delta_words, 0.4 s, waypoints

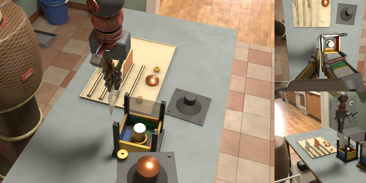R -52 598 601, 3 100 8, 97 -1 -26, 2. Base. Camera 881, 2 72 69, 100 -2 0

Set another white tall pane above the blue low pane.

R right 16 down 6 near 3 close 2 B501500500
